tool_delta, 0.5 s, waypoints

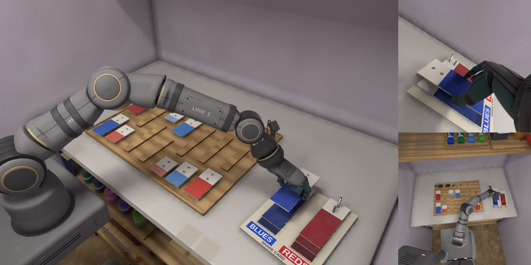R 215 580 494, 19 97 17, 69 -1 -72, 32, tips 12 9 105, 13 70 106, 5 37 53. Base. Camera 651, -2 62 79, 100 4 0

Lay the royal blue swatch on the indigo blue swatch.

R498498507499501502485t501516498i501484498m500500500 B500500500
